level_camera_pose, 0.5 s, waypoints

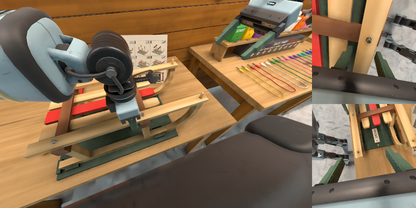R 230 144 334, -66 71 -25, -35 0 94, 96. L -79 305 177, 0 100 0, 34 0 -94, 52. Base. Head -20 52. Camera 514, 0 79 62, 100 0 0
R558536334434571475465500594096 L480576294500600500534500406052 B500500500 E500500

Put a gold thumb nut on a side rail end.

R557536333434571474464500593096 L477567294499600500534500406056
